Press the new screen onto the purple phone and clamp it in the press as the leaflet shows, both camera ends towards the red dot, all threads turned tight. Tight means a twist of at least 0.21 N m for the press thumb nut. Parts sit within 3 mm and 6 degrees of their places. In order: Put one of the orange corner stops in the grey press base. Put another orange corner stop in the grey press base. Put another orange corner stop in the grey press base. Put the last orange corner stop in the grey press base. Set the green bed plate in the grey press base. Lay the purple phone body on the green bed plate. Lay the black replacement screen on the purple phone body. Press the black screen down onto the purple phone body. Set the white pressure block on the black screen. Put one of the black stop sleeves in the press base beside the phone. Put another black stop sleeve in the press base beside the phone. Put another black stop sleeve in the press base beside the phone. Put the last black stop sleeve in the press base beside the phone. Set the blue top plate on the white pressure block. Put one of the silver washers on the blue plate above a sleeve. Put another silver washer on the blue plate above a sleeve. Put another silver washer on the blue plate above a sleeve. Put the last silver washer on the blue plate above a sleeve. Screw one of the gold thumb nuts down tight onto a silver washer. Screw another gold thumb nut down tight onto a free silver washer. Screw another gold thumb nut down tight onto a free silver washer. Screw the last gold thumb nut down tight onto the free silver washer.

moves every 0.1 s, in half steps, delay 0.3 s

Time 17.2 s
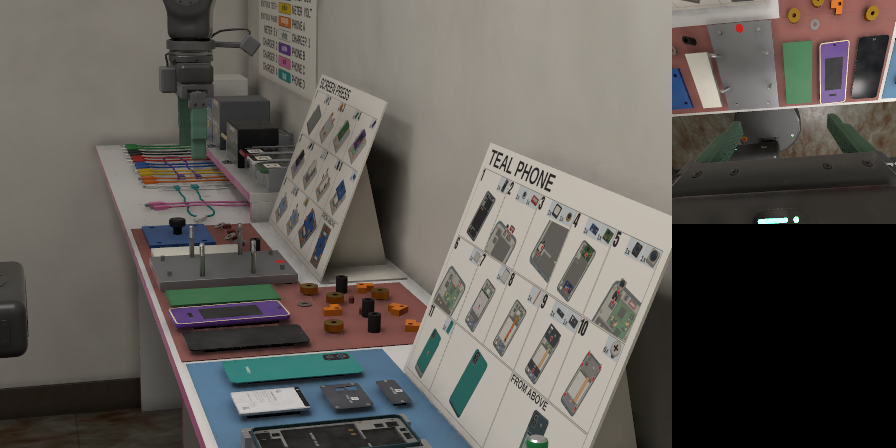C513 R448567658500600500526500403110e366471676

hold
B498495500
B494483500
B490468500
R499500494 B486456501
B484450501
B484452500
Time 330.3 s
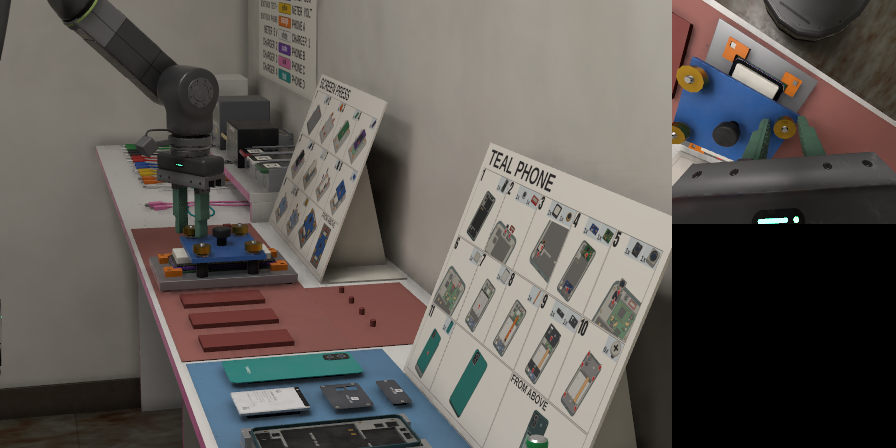C513 R443607695500600500423500564035e385480672

R500500498500382500500
R500498498500380500500
R498498500500380500500
R498500498500380500500
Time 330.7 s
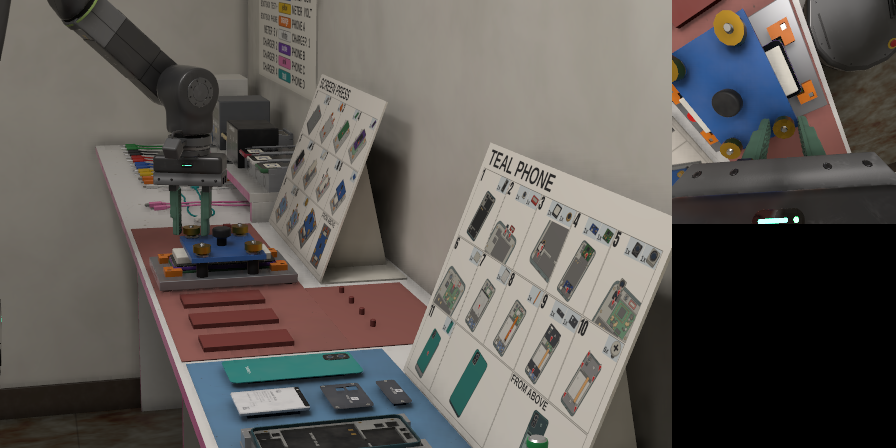C513 R443607695500600500401500489035e385480672

R498500498500380500500
R500498498500382500500
R500498500500382500500
R500498500500380500500
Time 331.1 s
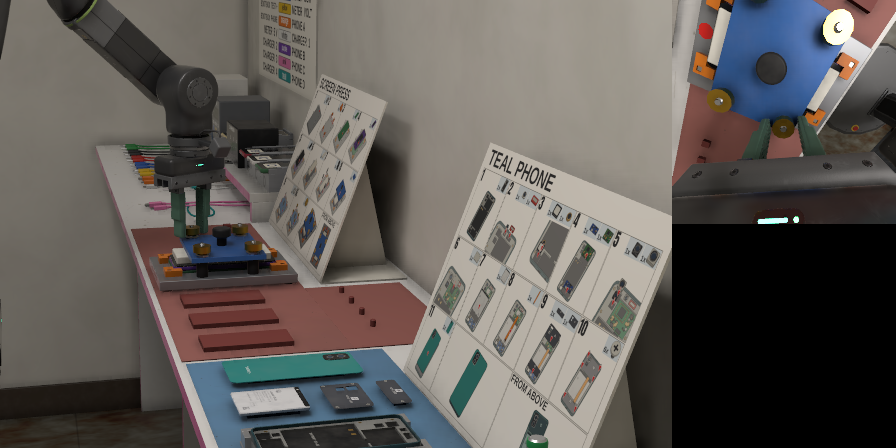C513 R443607695500600500447500415035e385480672

R498500498500380500500
R498500498500380500500
R500498498500380500500
R500498500500382500500
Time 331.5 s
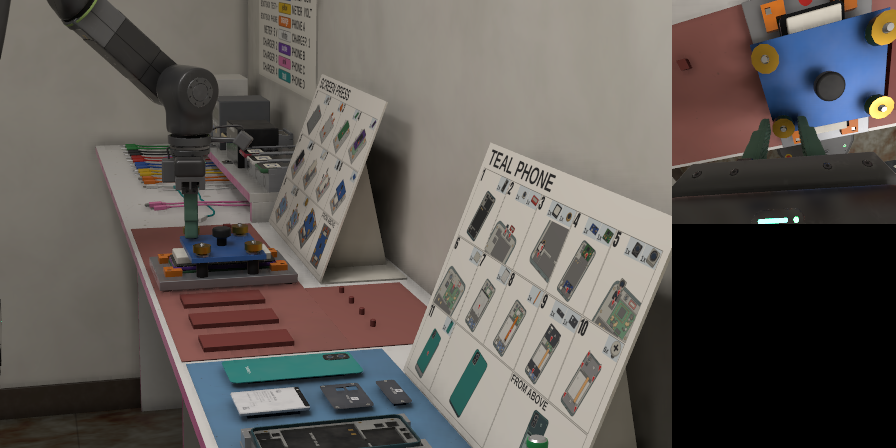C513 R443607695500600500533500405035e385480672

R498498500500382500500
R498500498500380500500
R500500498500380500500
R500500498500380498500
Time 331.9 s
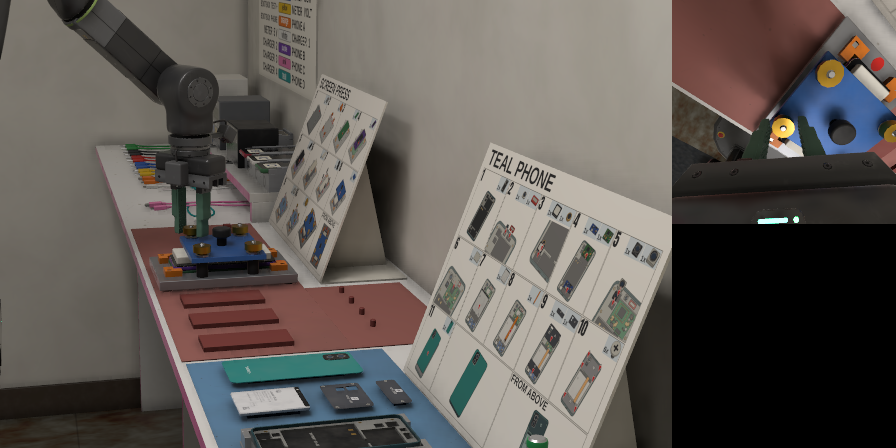C513 R443607695500600500594500466035e385480672

R498498500500380498500
R498498500500380500500
R500498498500382500500
R500500498500382500500
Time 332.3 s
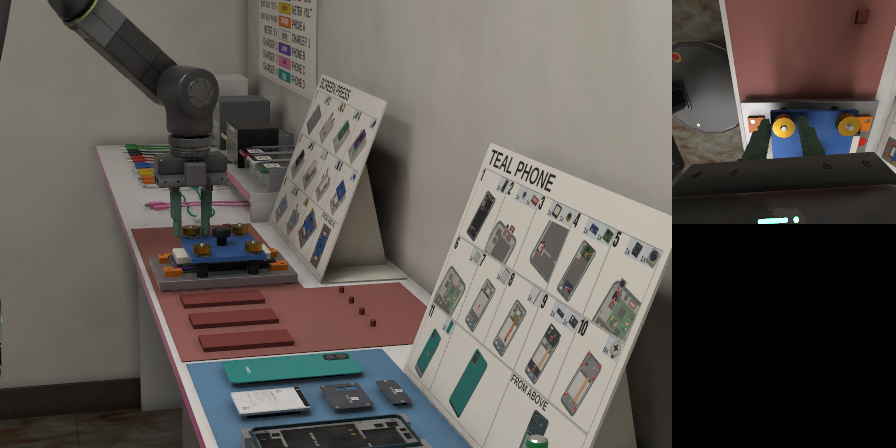C513 R443607695500600500585500552035e385480672

R498500498500380500500
R498498500500380500500
R500498498500388500465
R500498498500430500500
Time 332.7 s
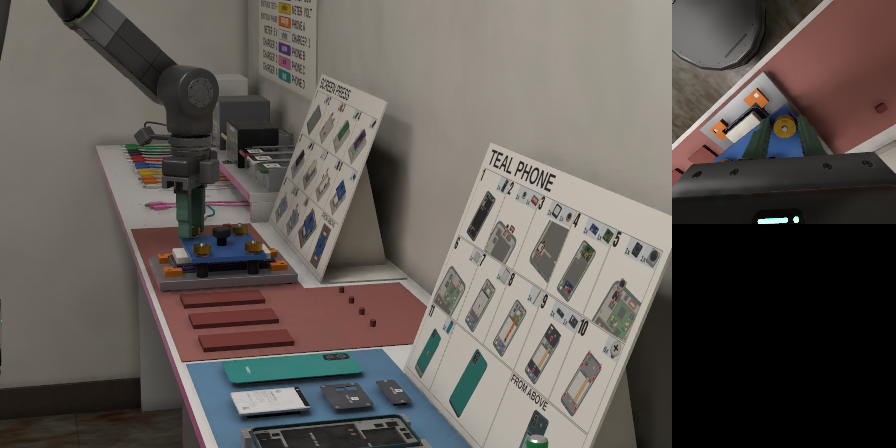C513 R443607695500600500513500599035e385480672

hold
hold
hold
hold
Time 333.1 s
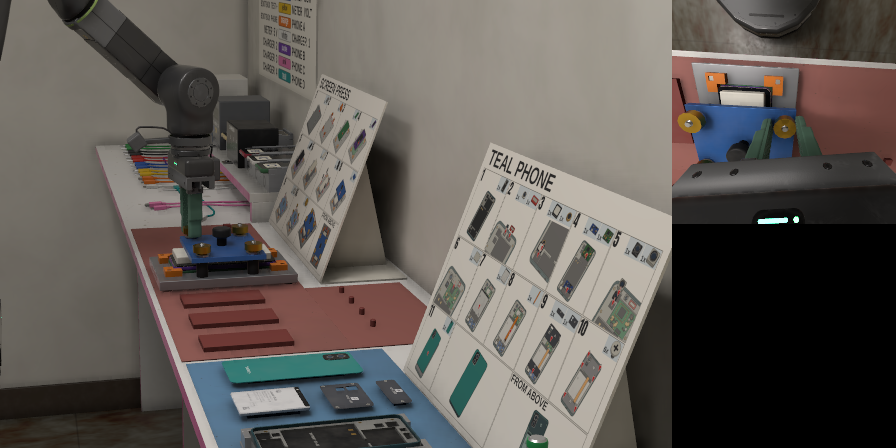C513 R443607695500600500460500592027e385480672

R500500498500550500500
R500500498500600498500
R500500498500618498500
R500500498500620500500
R500500498500620500500
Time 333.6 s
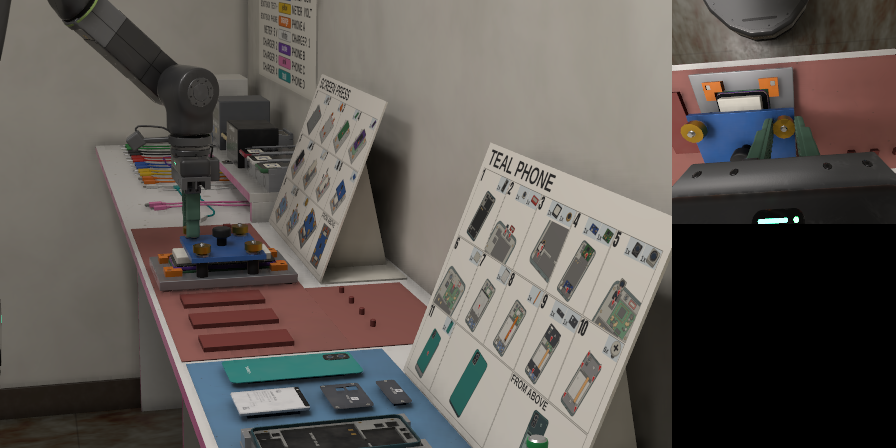C513 R443607695500600500495500600027e385480672

R499500496500620500500
R499500496500618500500
R499500496500618500500
R499500496500620500500
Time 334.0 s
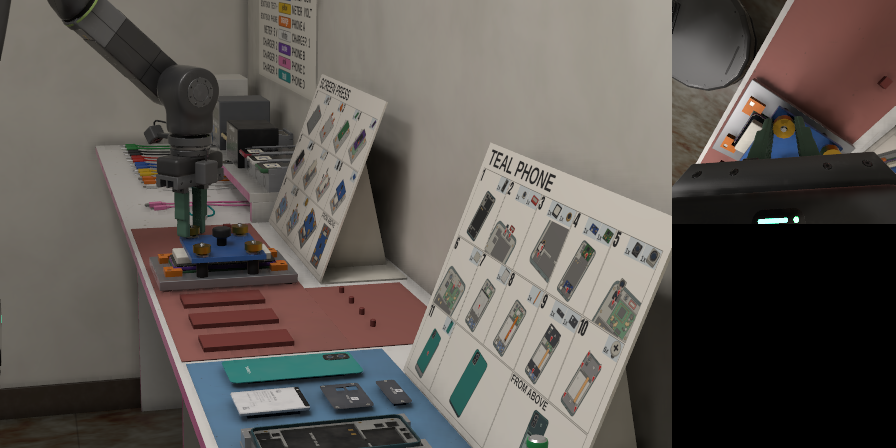C513 R443607695500600500575500566027e385480672

R499500496500620500500
R498500498500620500500
R500500500500620500500
R500500500500620500500
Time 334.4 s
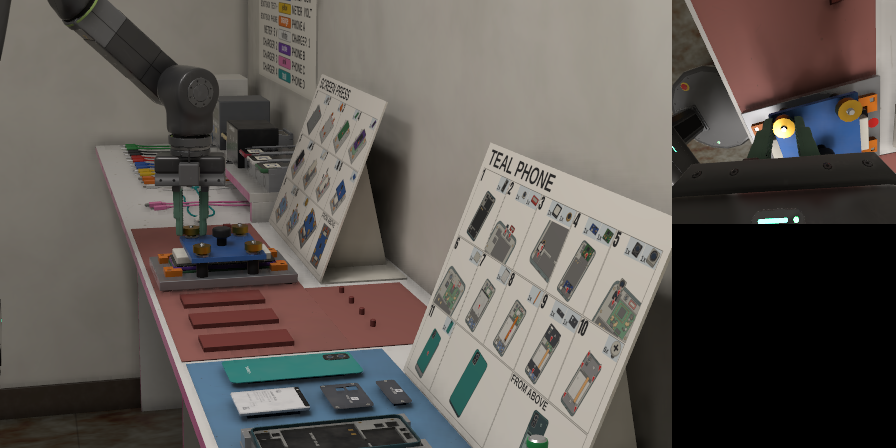C513 R443607695500600500599500483025e385480672

R500500498500618500500
R500500498500618500500
R500500498500620500500
R502500498500620500500
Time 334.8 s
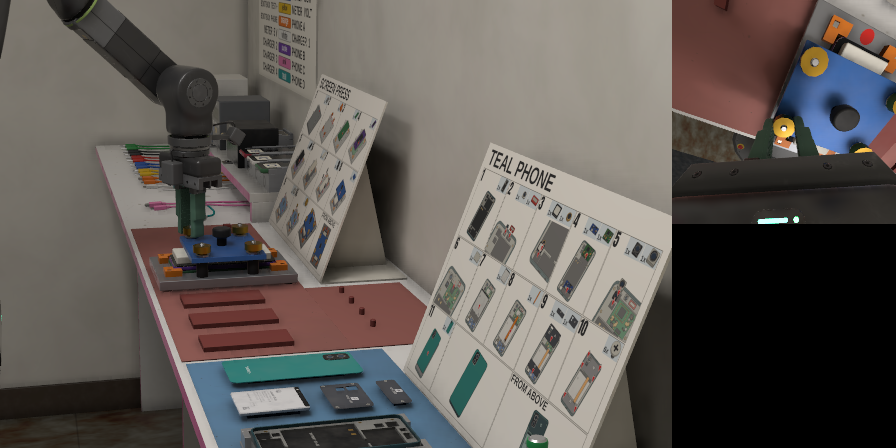C513 R443607695500600500549500413025e385480672

R502500498500620500500
R502500498500620500500
R501500496500620500500
R501500496500620500500
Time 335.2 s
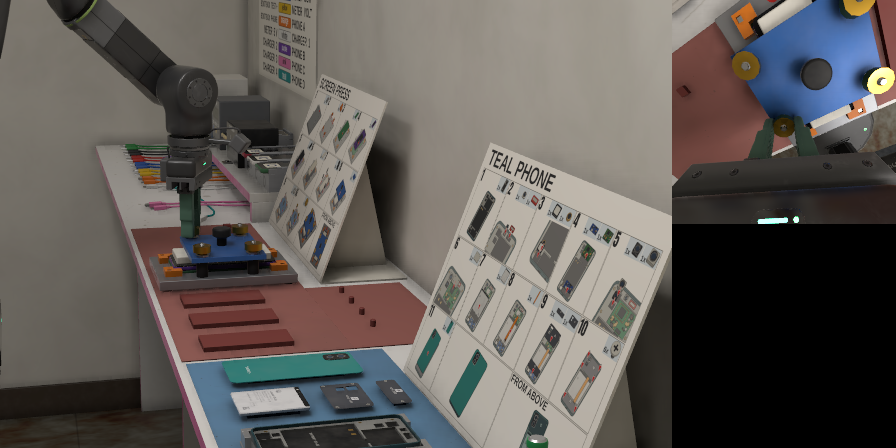C513 R443607695500600500462500407025e385480672

R499500496500620500500
R499500496500618500500
R499500496500618500500
R499500494500620500500
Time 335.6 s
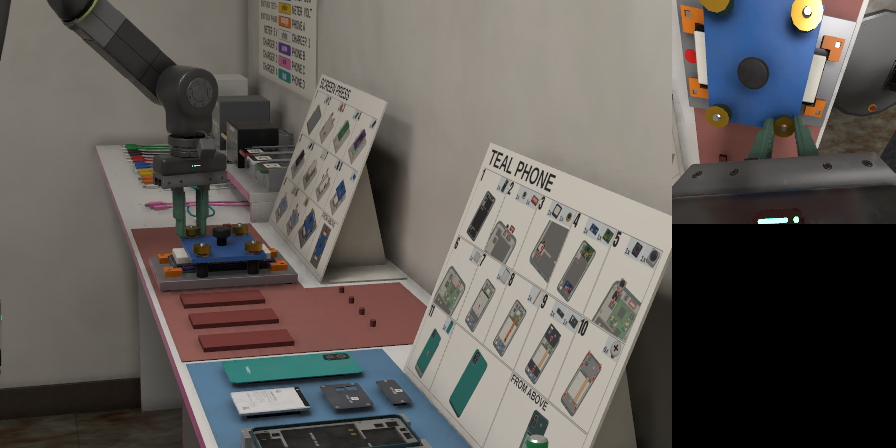C513 R443608696500600500404500472025e385480672

R499500494500612500510
R497500494500570500500
R497500496500526500500
hold
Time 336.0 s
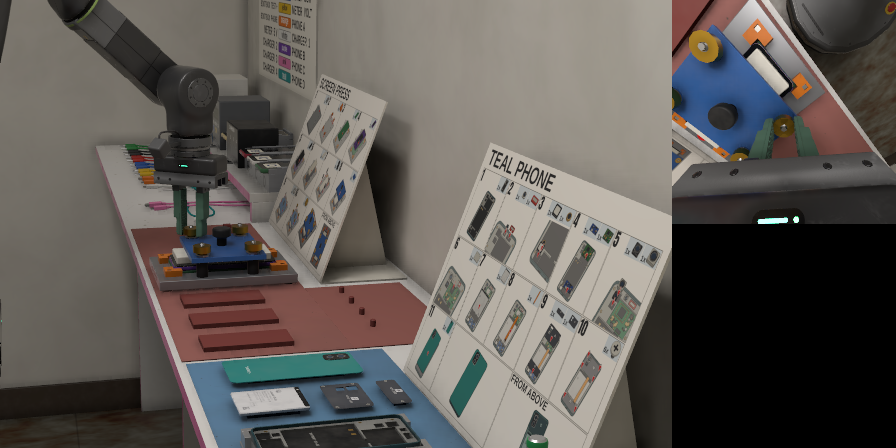C513 R443608696500600500416500555025e385480672

hold
hold
R500498498
hold
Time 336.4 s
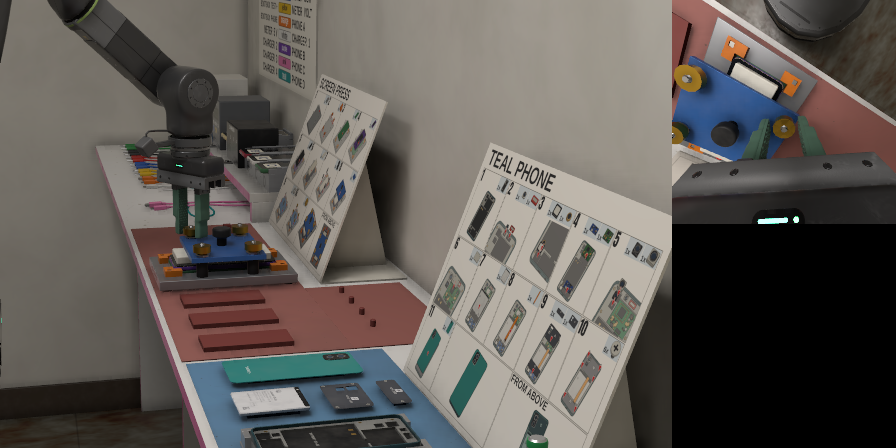C513 R443608695500600500423500564035e385480672

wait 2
R498498500500454500500
R498498498500408500500
R500500498500392500500
R500500498500390500500
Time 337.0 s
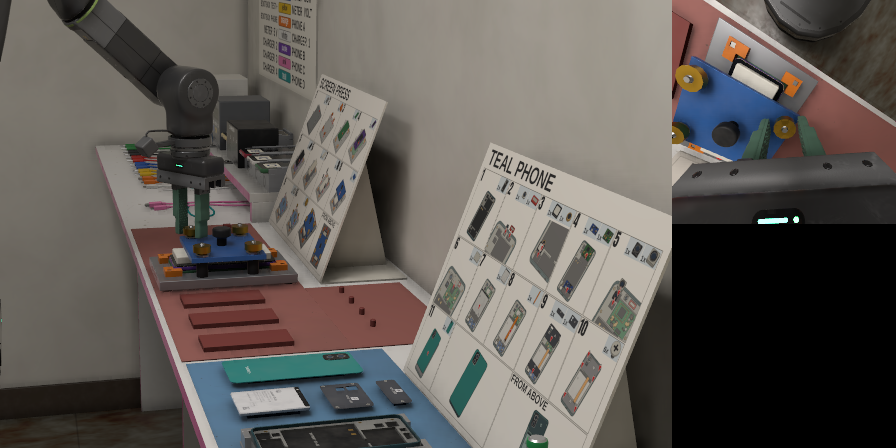C513 R443608695500600500415500553035e385480672

R498498500500390500500
R498498500500390500500
R500500498500390500500
R500500498500390500500
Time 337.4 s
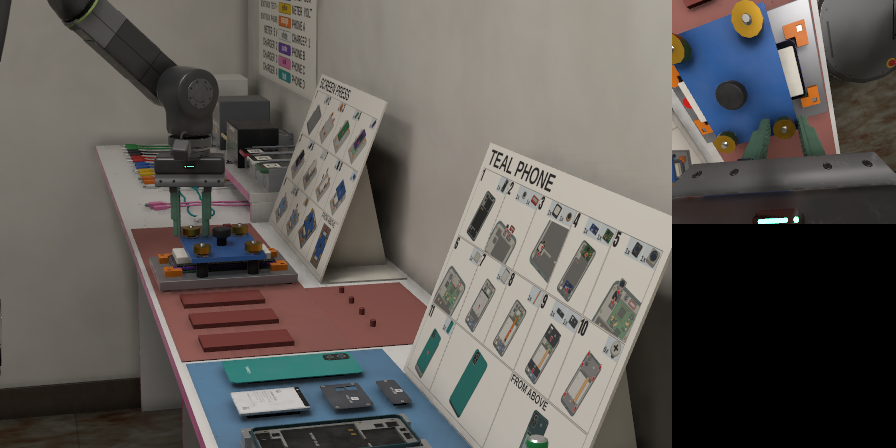C513 R443608695500600500403500475035e385480672

R498498498500390500500
R498498500500390500500
R498498500500390500500
R500500498500388500500
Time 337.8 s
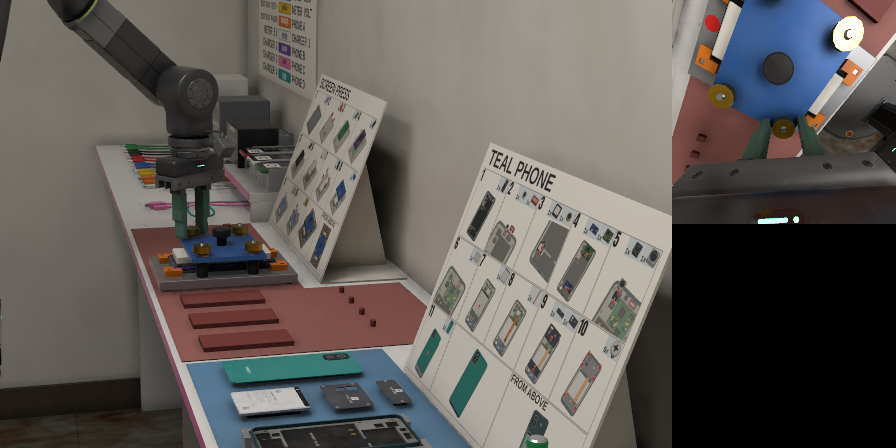C513 R443608695500600500453500412035e385480672

R500500498500388500500
R500500498500390500500
R498498500500390500500
R498498498500390500500
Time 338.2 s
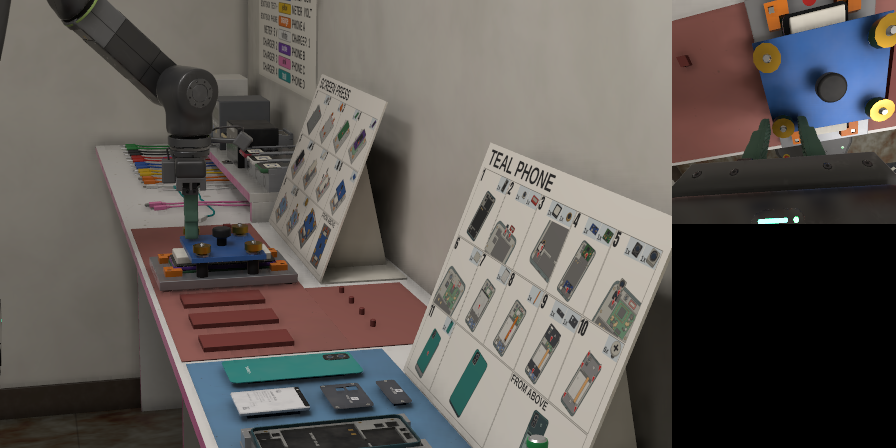C513 R443608695500600500534500406035e385480672

R498498498500390500500
R500500498500390498500
R500500500500390498500
R498498500500390500500
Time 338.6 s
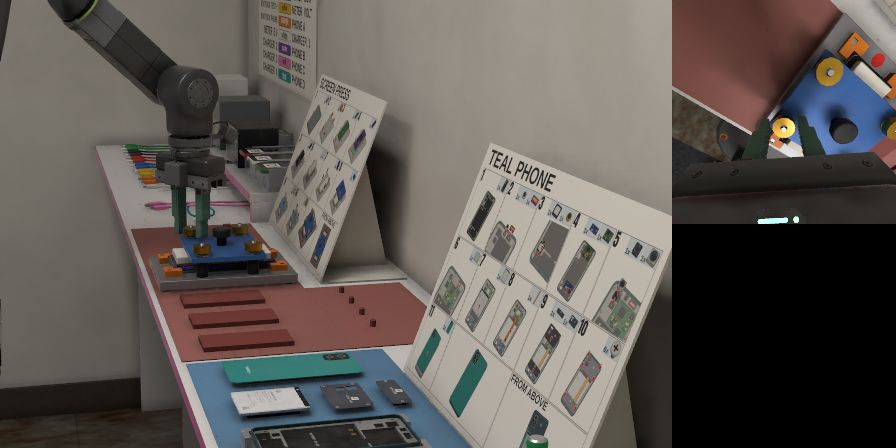C513 R443608695500600500592500461035e385480672

R498498498500390500500
R500498498500390500500
R500498498500390500500
R500500500500398500500
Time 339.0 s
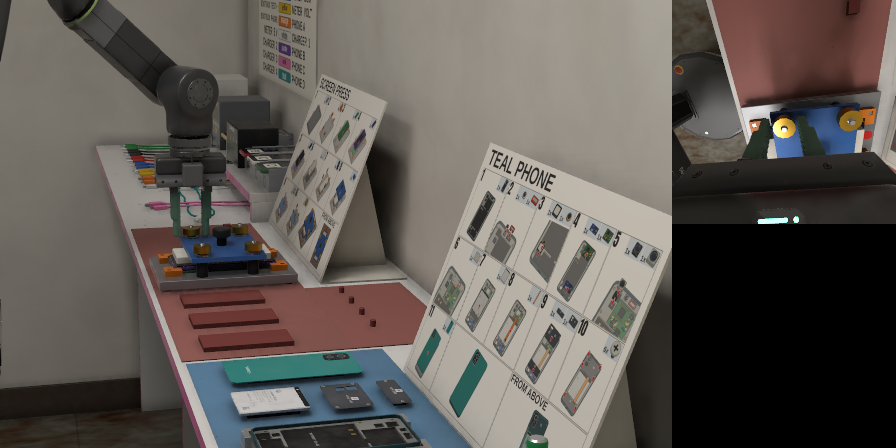C513 R443608695500600500591500541035e385480672

R498500500500436498500
R498500498500476498500
R498498498
R500498498500500500465
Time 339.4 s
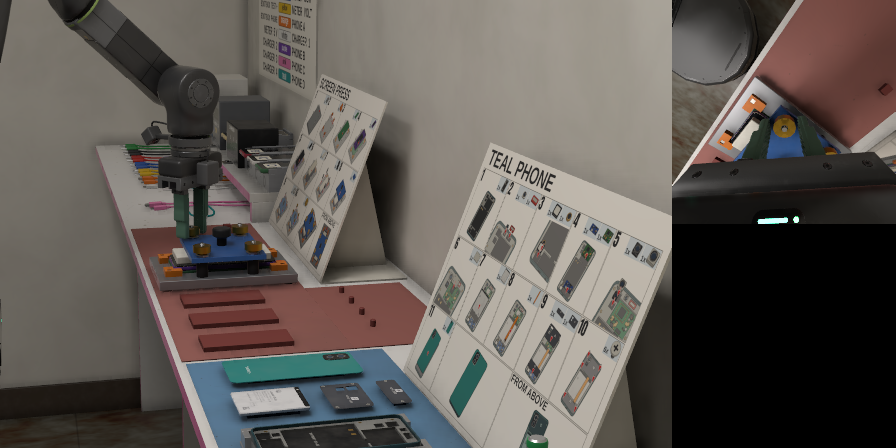C513 R443608695500600500545500589035e385480672

hold
hold
hold
hold
hold
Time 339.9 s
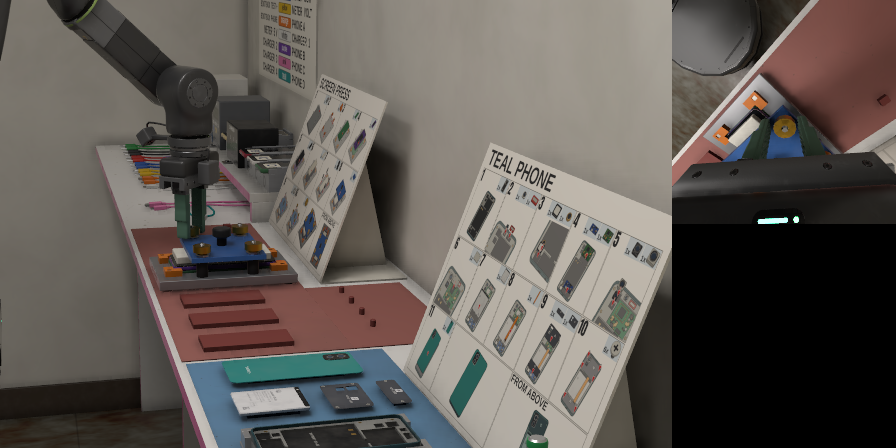C513 R443608695500600500543500590035e385480672

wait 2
R498500498500544500500
R498500498500590500500
R498500498500606500500
R498500498500606500500
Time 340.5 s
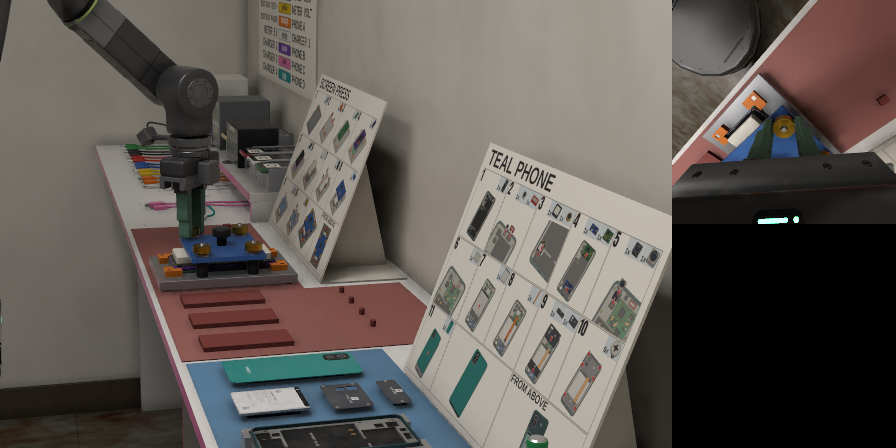C513 R443608695500600500546500589027e385480672

R498500498500606500500
R498500498502604500500
R500500498502604500500
R500500498500606500500
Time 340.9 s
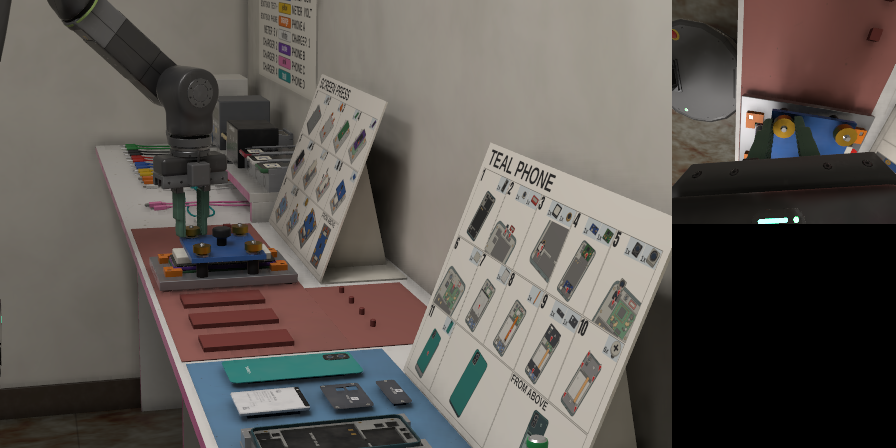C513 R443608695500600500595500530027e385480672

R500500498500606500500
R500500498500606500500
R500498498500606500500
R500498498500606500500
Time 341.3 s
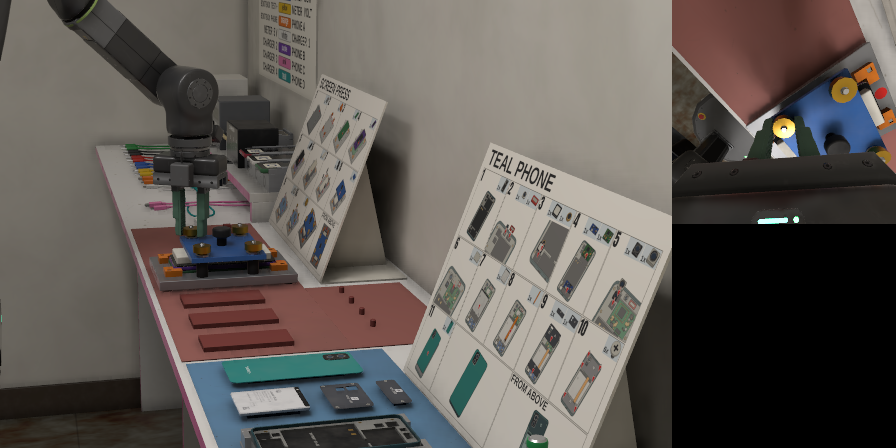C513 R443608695500600500589500454027e385480672

R500498498500606500500
R500498498500602500500
R500498498500582500500
R500498498500560500500
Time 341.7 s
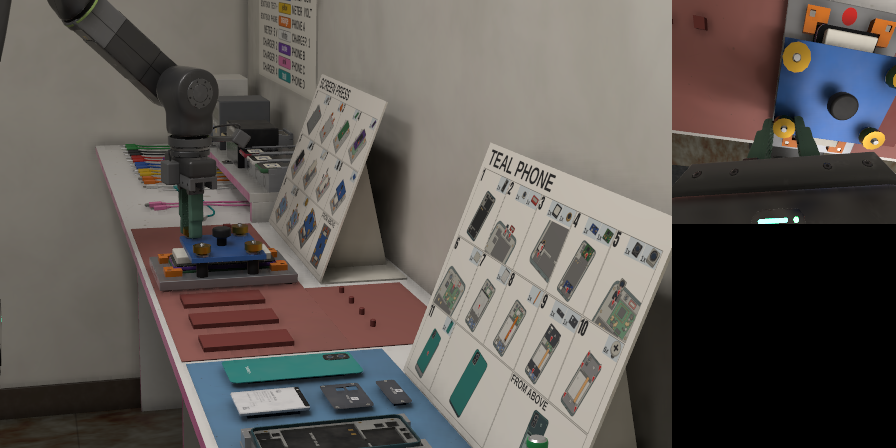C513 R443608695500600500529500404027e385480672

R500498498500548500500
R500498498500546500500
R500498498500546500500
R499498496500546498500
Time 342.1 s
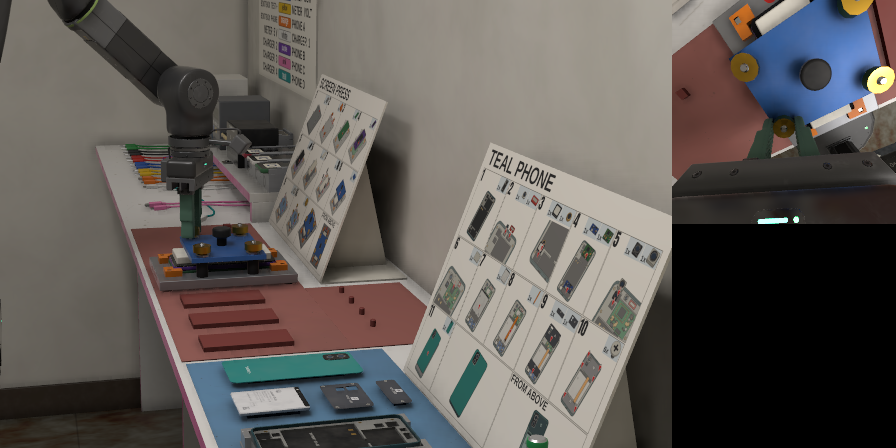C513 R443608695500600500473500404027e386480672

R499498496500546498500
R499498496500546500500
R499498496500546500500
R499498496500546500500
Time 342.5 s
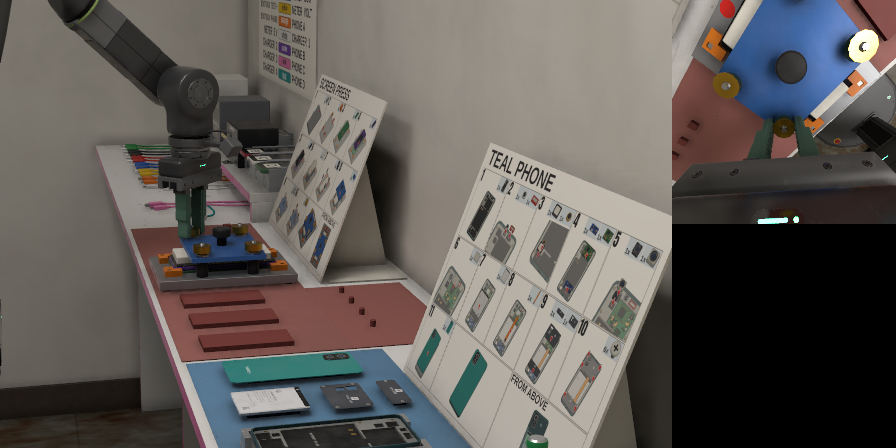C513 R443608695500600500442500418027e385480672

R500498498500546500500
R498498498500546500500
R498498498500546500500
R498498498500546500500
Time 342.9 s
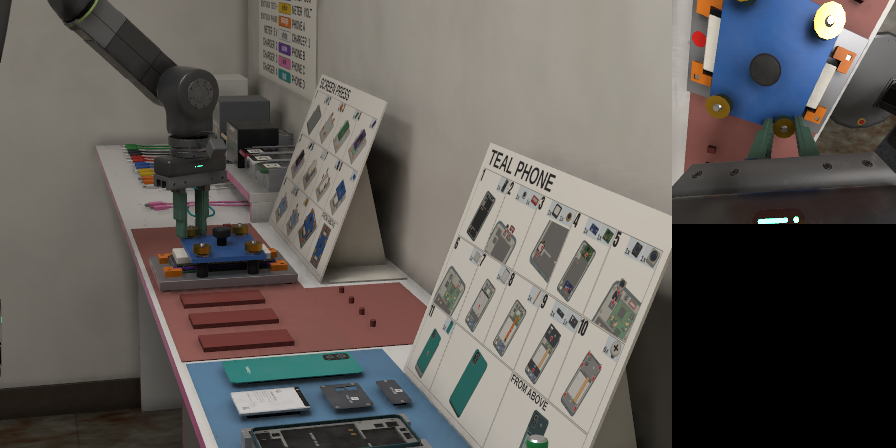C513 R443608695500600500418500443026e386480672

R498498498500546500500
R498498498500546500500
R498498498500546500500
R498498498500546500500
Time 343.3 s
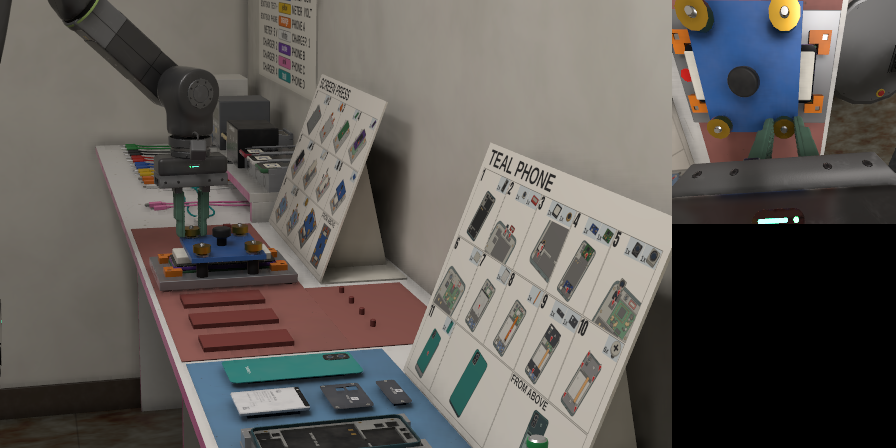C513 R443608695500600500403500475025e386480672

R498498498500546500500
R500498498500546500500
R500498498500546500500
R500498498500546500500
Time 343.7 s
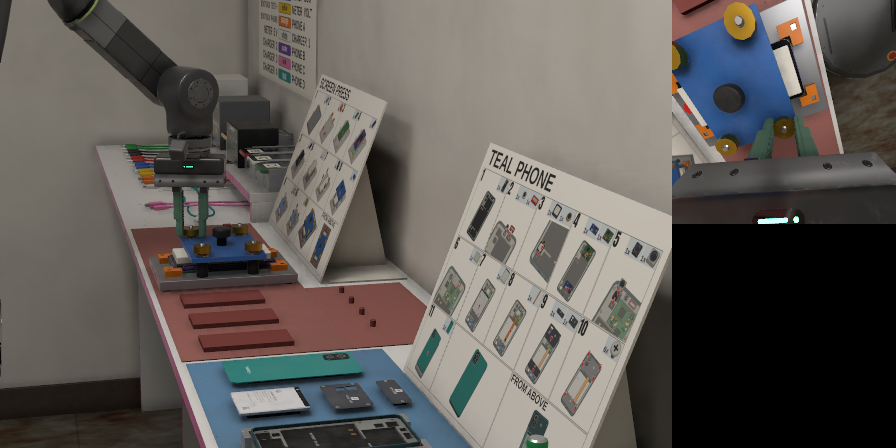C513 R443608695500600500400500509025e385480672

R500498498500548500500
R500498498500546500500
R500498498500530500500
R500498498500496500500
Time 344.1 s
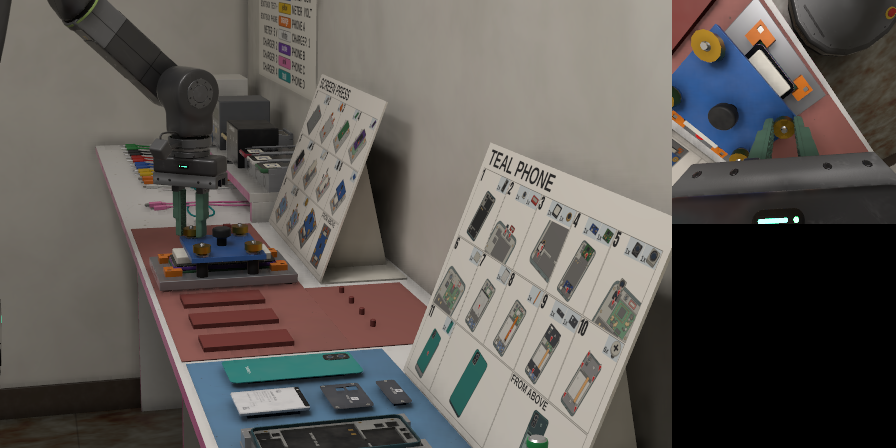C513 R443608695500600500409500542025e385480672

hold
hold
hold
hold
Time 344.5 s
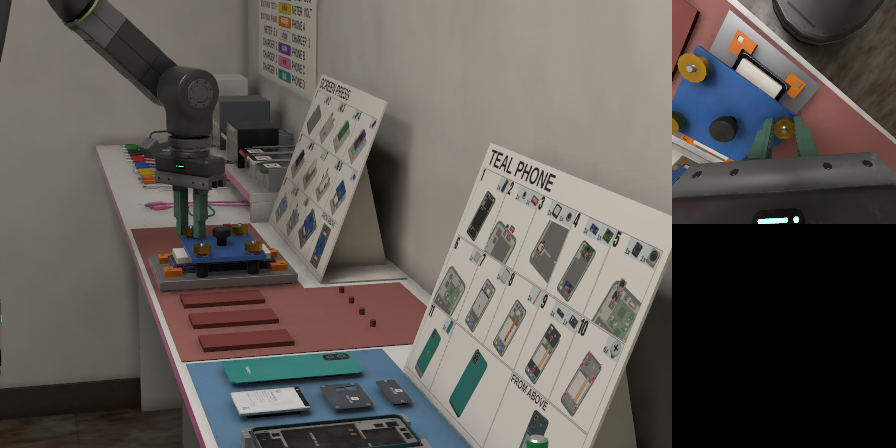C513 R443608695500600500415500552025e386480672

R500498498500508500500
R500498498500518500500
R500498498500516500500
hold
hold
